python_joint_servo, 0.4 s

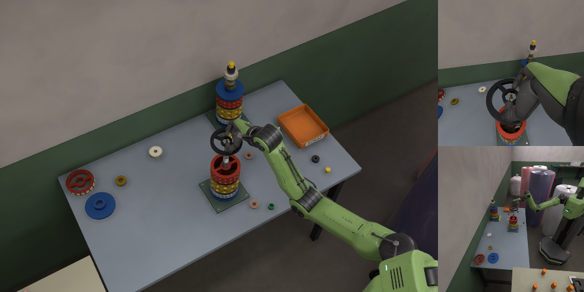R joints 62 21 87 -104 60, 684 -345 335, 48 24 -84, 46 -89 0, 19, tips 17 22 107, 17 69 108, 6 44 64, -10 42 56. Torso joints 564. Base. Camera 324 502 1590, 24 -53 -81, -90 -44 2
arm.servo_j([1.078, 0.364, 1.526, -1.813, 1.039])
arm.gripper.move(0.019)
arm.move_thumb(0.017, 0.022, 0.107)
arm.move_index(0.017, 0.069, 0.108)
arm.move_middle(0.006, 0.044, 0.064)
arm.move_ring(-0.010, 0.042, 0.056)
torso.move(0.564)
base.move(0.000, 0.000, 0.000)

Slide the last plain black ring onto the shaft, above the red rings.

arm.servo_j([0.941, 0.370, 1.573, -1.735, 1.097])
arm.gripper.move(0.004)
arm.move_thumb(0.017, 0.026, 0.106)
arm.move_index(0.018, 0.064, 0.106)
